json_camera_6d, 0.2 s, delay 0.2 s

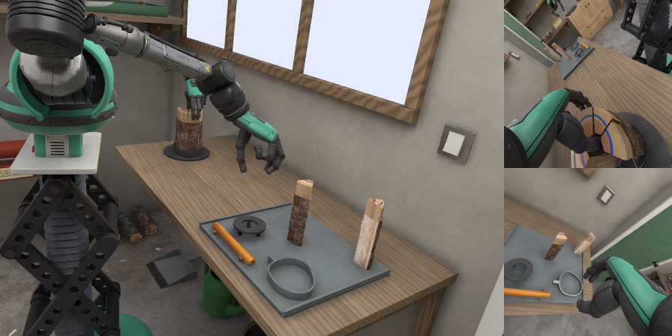R 10 -2 918, -9 93 37, 98 2 20, 42, tips 15 18 125, 24 75 126, 7 75 125, -10 40 66, -21 39 60. L -243 -221 1662, -8 91 40, -43 -39 81, 59, tips 15 -9 124, 24 -83 125, 5 -83 126, -10 -43 56, -22 -42 51. Base. Camera 643, 11 -92 -38
{"right": {"position": [0.010, -0.002, 0.918], "rotation": [-0.177, -0.376, 0.910, 0.980, 0.016, 0.197], "gripper": 0.042, "thumb": [0.015, 0.018, 0.125], "index": [0.024, 0.075, 0.126], "middle": [0.007, 0.075, 0.125], "ring": [-0.010, 0.040, 0.066], "little": [-0.021, 0.039, 0.060]}, "left": {"position": [-0.243, -0.221, 1.662], "rotation": [-0.899, 0.110, -0.423, -0.430, -0.394, 0.812], "gripper": 0.059, "thumb": [0.015, -0.009, 0.124], "index": [0.024, -0.083, 0.125], "middle": [0.005, -0.083, 0.126], "ring": [-0.010, -0.043, 0.056], "little": [-0.022, -0.042, 0.051]}, "base": [0.000, 0.000, 0.000]}

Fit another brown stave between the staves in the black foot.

{"right": {"position": [0.010, -0.003, 0.918], "rotation": [-0.177, -0.376, 0.910, 0.980, 0.016, 0.197], "gripper": 0.042, "thumb": [0.015, 0.018, 0.125], "index": [0.024, 0.075, 0.126], "middle": [0.007, 0.075, 0.125], "ring": [-0.010, 0.040, 0.065], "little": [-0.021, 0.039, 0.059]}, "left": {"position": [-0.243, -0.223, 1.661], "rotation": [-0.899, 0.110, -0.424, -0.431, -0.394, 0.812], "gripper": 0.066, "thumb": [0.015, -0.006, 0.124], "index": [0.024, -0.087, 0.125], "middle": [0.006, -0.086, 0.125], "ring": [-0.010, -0.041, 0.063], "little": [-0.021, -0.040, 0.057]}, "base": [0.000, 0.000, 0.000]}
